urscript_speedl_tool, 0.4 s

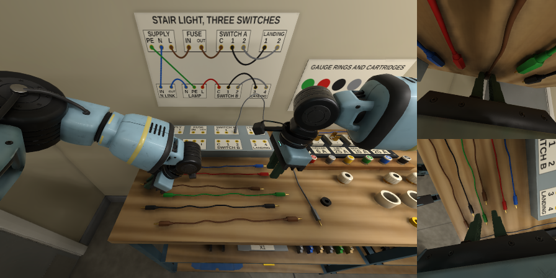R 191 351 254, -9 100 0, 4 0 100, 23. L -207 448 268, -73 68 3, -4 -1 -100, 12. Base. Head 0 42. Camera 464, 0 67 74, 100 0 0

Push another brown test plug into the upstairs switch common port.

speedl(in_tool([0.008, 0.000, 0.003, 0.00, -0.09, 0.00]), a=5) # right
rq_move(201) # right
speedl(in_tool([-0.023, -0.001, -0.027, 0.00, 0.11, 0.00]), a=5) # left
rq_move(254) # left
set_base([0.000, 0.000, 0.000])
set_head([0.00, 0.00])
